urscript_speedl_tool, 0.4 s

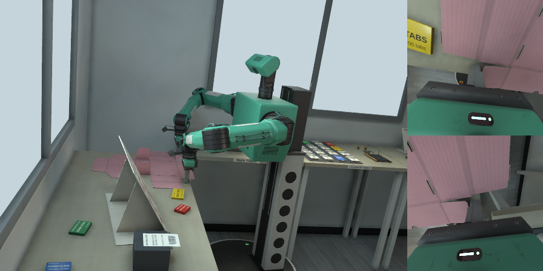R -66 722 2187, 1 100 0, -17 0 99, 0. L -2 724 1800, 0 100 0, -16 0 99, 0. Base. Camera 737, 3 26 97, 99 -12 0

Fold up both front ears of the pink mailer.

speedl(in_tool([0.000, -0.027, -0.034, 0.27, 0.00, 0.00]), a=5) # right
rq_move(255) # right
speedl(in_tool([-0.001, 0.027, -0.034, -0.26, 0.00, 0.00]), a=5) # left
rq_move(255) # left
set_base([0.000, 0.000, 0.000])
